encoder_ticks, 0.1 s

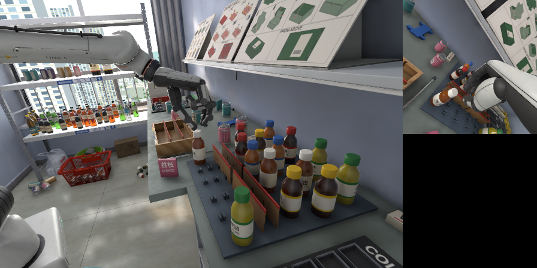R joints 12 -2 99 -41 47 7, 638 -195 1013, 8 -30 -95, 92 -34 18, 13, tips 21 49 176, 34 83 178, 9 83 178, -14 57 94, -31 56 85. Torso joints 305. Base. Camera 291 -667 1219, 55 74 -39, 78 -63 -8
2185,2021,3174,1583,2579,2133,13,21,49,176,34,83,178,9,83,178,-14,57,94,-31,56,85,305,0,0,2048

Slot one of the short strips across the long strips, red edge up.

2237,2047,3188,1580,2509,2129,13,21,49,176,34,83,178,9,84,178,-14,57,94,-30,56,85,305,0,0,2048
